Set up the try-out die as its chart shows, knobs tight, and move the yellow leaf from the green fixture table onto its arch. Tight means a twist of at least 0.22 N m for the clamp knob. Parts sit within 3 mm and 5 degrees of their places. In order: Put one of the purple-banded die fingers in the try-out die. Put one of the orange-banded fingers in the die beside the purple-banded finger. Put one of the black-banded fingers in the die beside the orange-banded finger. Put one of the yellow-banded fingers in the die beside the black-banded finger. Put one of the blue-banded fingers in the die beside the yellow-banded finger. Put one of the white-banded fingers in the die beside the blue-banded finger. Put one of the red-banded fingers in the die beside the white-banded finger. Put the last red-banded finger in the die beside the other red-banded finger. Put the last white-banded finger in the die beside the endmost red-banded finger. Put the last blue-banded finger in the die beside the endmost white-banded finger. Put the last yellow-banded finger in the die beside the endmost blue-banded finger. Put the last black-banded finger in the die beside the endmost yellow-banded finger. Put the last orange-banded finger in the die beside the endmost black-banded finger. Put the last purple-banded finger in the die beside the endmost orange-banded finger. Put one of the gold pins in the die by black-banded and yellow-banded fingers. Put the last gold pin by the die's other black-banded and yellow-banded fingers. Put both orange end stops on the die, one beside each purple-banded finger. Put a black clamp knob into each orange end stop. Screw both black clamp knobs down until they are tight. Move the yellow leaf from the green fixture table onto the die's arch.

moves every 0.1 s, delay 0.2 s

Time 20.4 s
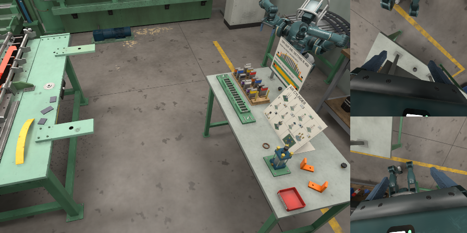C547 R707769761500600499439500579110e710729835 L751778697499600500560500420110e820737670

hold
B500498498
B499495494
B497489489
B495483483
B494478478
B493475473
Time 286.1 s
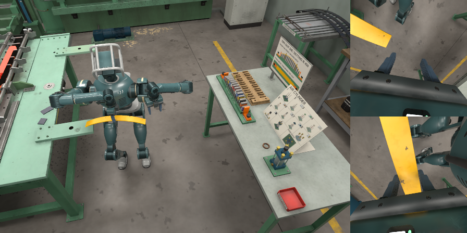C547 R391800525500600499495501600050e318742509 L461791531500600500592500539066e517769571

R500496500
hold
R500496500
hold
R500496500
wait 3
B502502503
B505504509
B509507515
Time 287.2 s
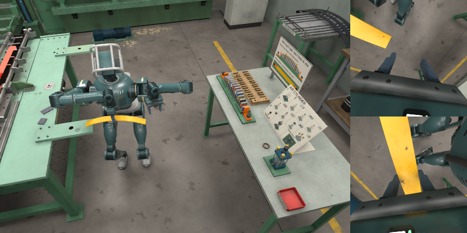C547 R391799524500600499495501600050e318742510 L461791531500600500592500539066e517769571

B512510521
B515513528
B518516534
B521519539
B524522544
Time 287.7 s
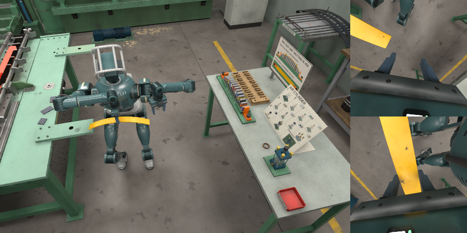C547 R400799520500600499489501599050e328742501 L469791532500600500589500545066e522769574

B527525550
B529527555
B531529560
B534532564
B536534568
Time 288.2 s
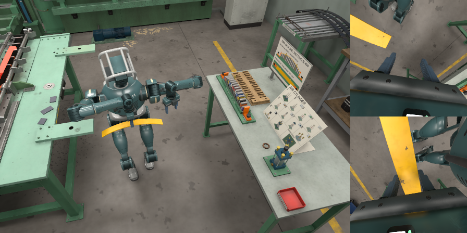C547 R426799512500600499471501596050e358742480 L492791535500600500580500560066e537769587

B538536572
B539537575
B540539577
B542540580
B543541581
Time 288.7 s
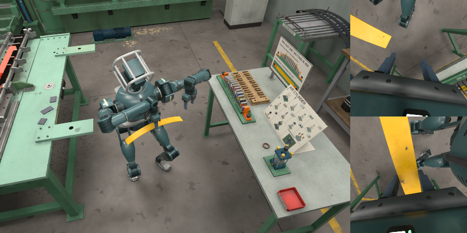C547 R466799508501600499447501585050e408742460 L523791548500600500562500579066e553769609

B543542583
B543543584
B544543585
B544543585
B543542584
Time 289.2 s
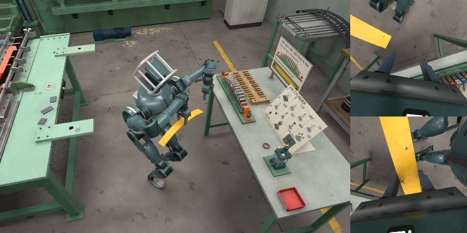C547 R512799518501600499424501565050e473742454 L555791573500600500535500594066e564769641

B543542584
B543541582
B542541580
B541539578
B539538575
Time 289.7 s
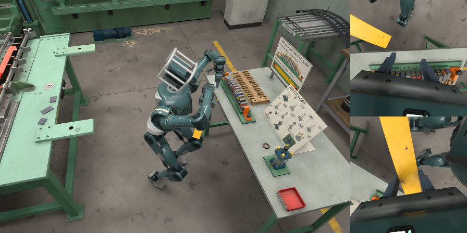C547 R555799542501600500407501537050e537742468 L578791608500600500503500600066e565769675

B538536573
B536534569
B535532566
B532530561
B530528556
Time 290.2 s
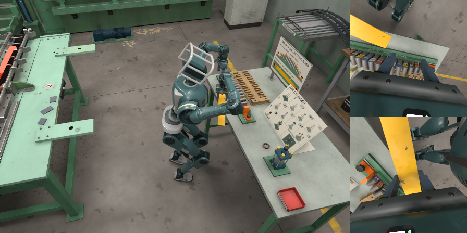C547 R584799573501600500400501510050e588742498 L588791643500600500475500597066e557769704

B528525551
B525522546
B522520541
B519517535
B516514529
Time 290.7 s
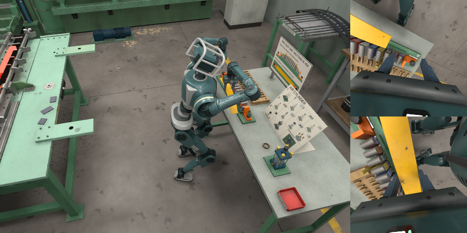C547 R600799601501600500401501489050e619742528 L589791670500600500456500590066e546769723

B512511523
B509508517
B506505511
hold
hold
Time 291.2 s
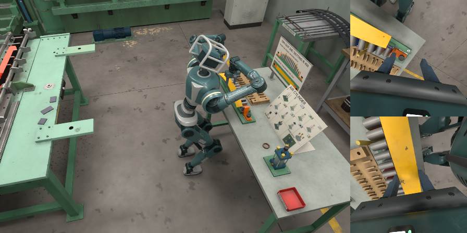C547 R605799616501600500402501479050e632742545 L587791683500600500447500585066e539769732

hold
hold
hold
R505498503
R512499505
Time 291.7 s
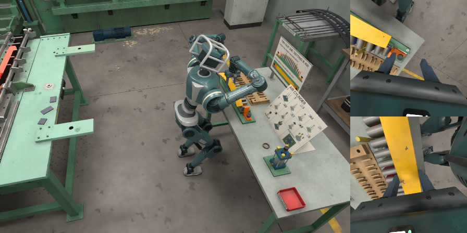C547 R605799617501600500402501478050e633742547 L587791684500600500446500584066e539769732

R520501509
R526503511499500500500
R525504511
R520504509
R512503505
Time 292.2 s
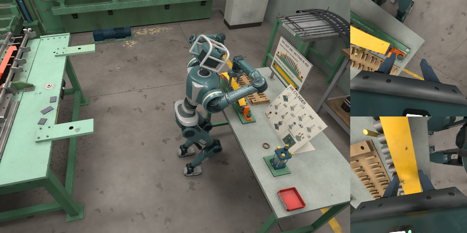C547 R613801620501600499403501478050e634745548 L587791684500600500446500584066e539769732

R507503502
R503506501
R501509500
R499511500
R499510500
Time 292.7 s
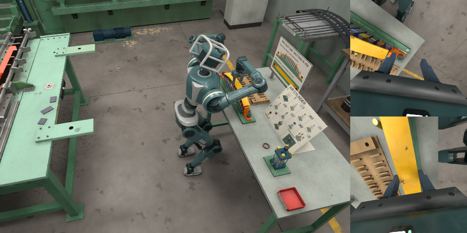C547 R620805623501600499402501478050e636749550 L587791684500600500446500584066e539769732

R499505500
hold
hold
hold
R500497500500500500500
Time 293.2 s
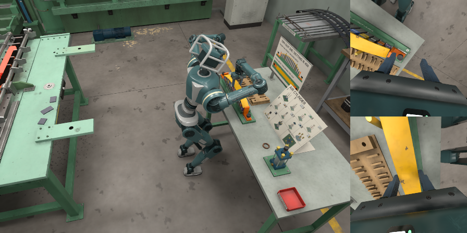C547 R620809623502600500402502478050e637750550 L587791684500600500446500584066e539769732

hold
hold
hold
R500500500500500500516
hold
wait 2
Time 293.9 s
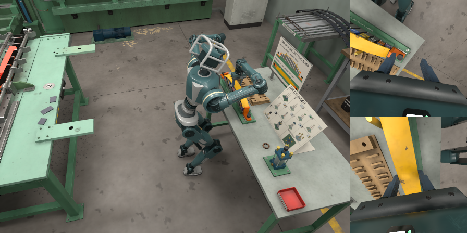C547 R620809623502600500402502478051e637750550 L587791684500600500446500584066e539769732

hold
R500497500499499501500
R500492499
R499485498
R499479495
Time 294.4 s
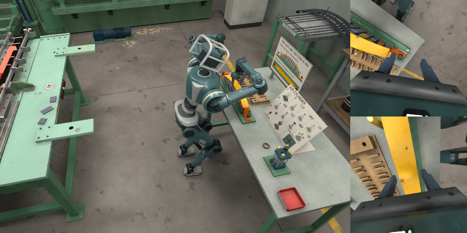C547 R620808623501600499403501477066e637750550 L587791684500600500446500584066e539769732

R497474486
R494473475
R492473465
R491474460500500501500
R490475458
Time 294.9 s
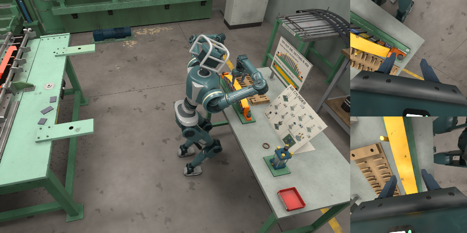C547 R618796615501600500403501477066e635746544 L587791684500600500446500584066e539769732

R489476456
R490478458500500501500e486496460
R491480461
R493484470
R495490481
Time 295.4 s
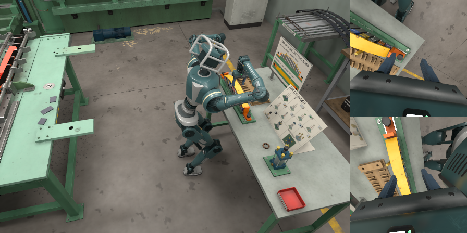C547 R613783592500600501403501477066e629743522 L587791684500600500446500584066e539769732

R498495491
R500498497
hold
R500500500
hold
hold
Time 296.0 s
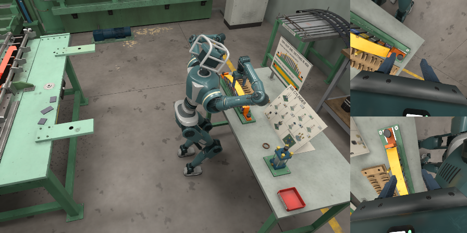C547 R611779585500600500403500477066e626743514 L587791684500600500446500584066e539769732

hold
R500501500
hold
hold
hold
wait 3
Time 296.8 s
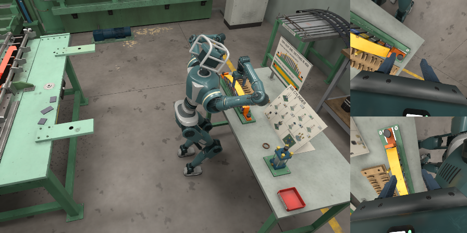C547 R611779585500600500403500477066e626743514 L587791684500600500446500584066e539769732

hold
hold
hold
hold
hold
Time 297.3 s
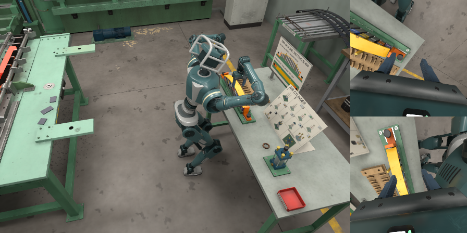C547 R611779585500600500403500477066e626743514 L587791684500600500446500584066e539769732

done
